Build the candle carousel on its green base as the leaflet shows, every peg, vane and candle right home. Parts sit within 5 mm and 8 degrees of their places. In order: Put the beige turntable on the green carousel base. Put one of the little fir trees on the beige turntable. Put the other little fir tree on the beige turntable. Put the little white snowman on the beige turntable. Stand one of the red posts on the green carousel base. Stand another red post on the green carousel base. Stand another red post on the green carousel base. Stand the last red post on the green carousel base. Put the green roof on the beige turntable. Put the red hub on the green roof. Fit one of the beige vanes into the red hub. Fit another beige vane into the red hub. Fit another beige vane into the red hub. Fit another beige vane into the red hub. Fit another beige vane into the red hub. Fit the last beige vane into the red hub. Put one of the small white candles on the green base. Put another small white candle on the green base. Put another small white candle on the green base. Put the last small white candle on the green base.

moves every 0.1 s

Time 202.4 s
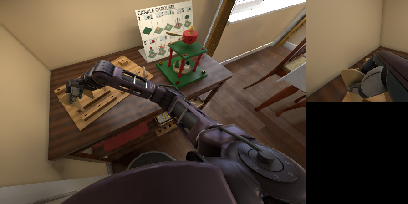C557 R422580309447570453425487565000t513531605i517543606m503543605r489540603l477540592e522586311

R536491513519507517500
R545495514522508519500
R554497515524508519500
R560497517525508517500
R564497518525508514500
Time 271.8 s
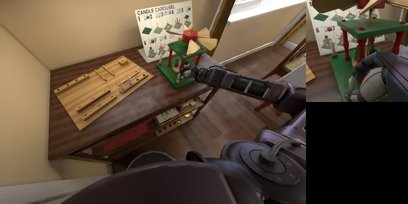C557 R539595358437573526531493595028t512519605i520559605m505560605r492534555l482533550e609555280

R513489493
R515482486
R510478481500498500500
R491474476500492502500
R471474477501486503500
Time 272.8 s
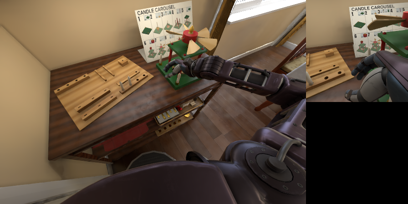C557 R516583349429570502498495600028t512519605i520560605m505560605r492534555l482533550e604555289

R439514518498486500500
R441516519498488500500
R442518518498489499500
R445518516498491499500e454508533
R452518513498493499500e458506526
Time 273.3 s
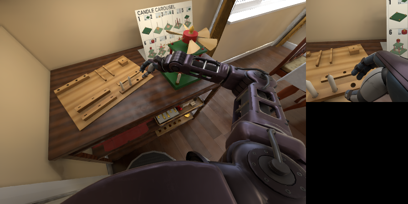C557 R487591358431571484476499597028t512519605i520560605m505560605r492534555l482533550e582563310

R465515507499496499500e468506517
R476512502e479509509
R488506500
hold
hold
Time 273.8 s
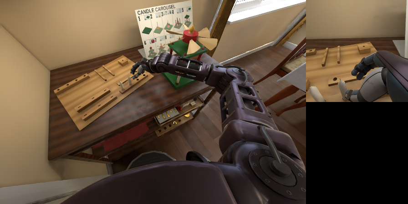C557 R476596360432571480473500596028t512519605i520560605m505560605r492534555l482533550e573565315

R500500499
hold
hold
R493504497
R487508495t500506500i500494500m500495500
R484510494
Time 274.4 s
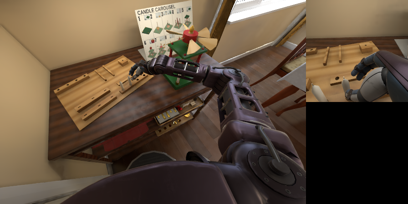C557 R473598359432571480473500596023t512521605i520557606m505558605r492534555l482533550e571567315

R486508495500501500500t500506500i500494500m500495500
R491505496t500505500i500494500m500495500
Rt500505500i500494500m500495500
Rt500505500i500494500m500495500
Rt500501500i500498500m500495500
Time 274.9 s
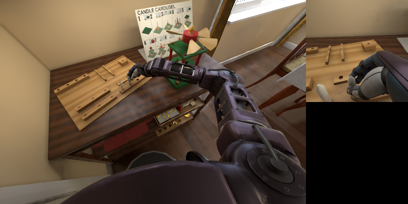C557 R470600358432571481474500596010t512527605i521550606m505550605r492534555l482533550e568569316

Rm500495500
Ri499499499m500495500
Rt500505499i499496499m500499499
Rt501507498r500500499l500500499
Rl500500498
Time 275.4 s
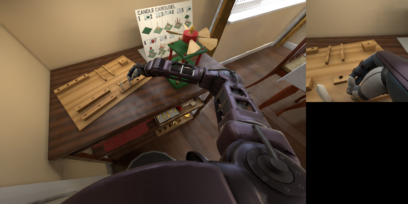C557 R470600358432571481474500596009t512527605i520549606m505548605r492534555l482533549e568569316

R499498499m500499499r500500498
R499492499t500505499
R499485499
R499481499
R499481499
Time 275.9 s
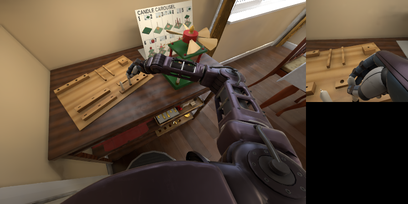C557 R470594358432571481474500596008t512528605i520549606m505548605r492533553l482533548e568567316

R499488499
hold
hold
hold
R502490497
R507481494499500500500
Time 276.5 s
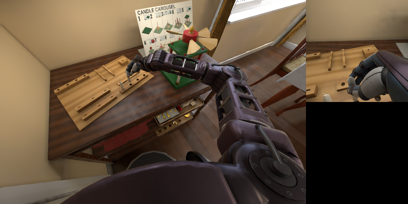C557 R471590357432571481474500596008t512528605i520549606m505548605r492533553l482533548e569565316

R521474487498500499500
R536474481496501499500e535479487
R551481476495502498500
R559490474494502497500
R563497476494503497500
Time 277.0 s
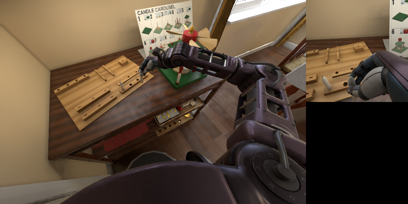C557 R492582348433571478477508597008t512528605i520549606m505548605r492533553l482533548e586557308

R565501480494503497500t502505499i499496499r499501499
R566504485495504497500
R567506489495504498500
R567507494496505498500
R567508500497506498500
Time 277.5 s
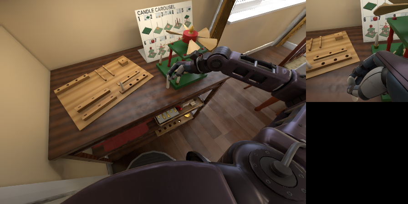C557 R525584342434572478485516598008t512528605i520549606m505548605r491534552l482533548e607552286

R567507506498507498500
R566507512499508499500
R564506519500509499500
R562505525501510499500
R558504531503511500500
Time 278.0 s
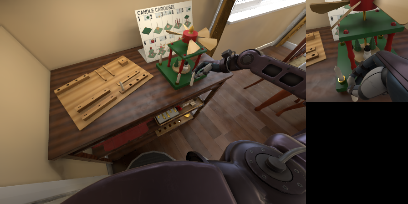C557 R558587351432572488500517599008t512528605i520549606m505548605r491534552l482533548e613548271

R554503537504512500500
R550502543505513500500
R544501547506514500500
R535501545507513501500
R526501540507512501500e491505521
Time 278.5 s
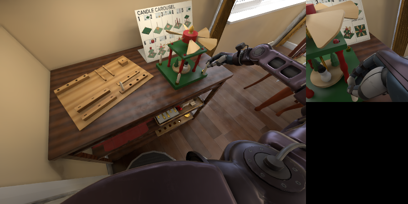C557 R580588372430571509521508597008t512528605i520549606m505548605r491534552l482533548e611551277

R516502530506511500500e492504516
R508503521505509500500e495502509
R502504510503505500500e497504504
hold
hold
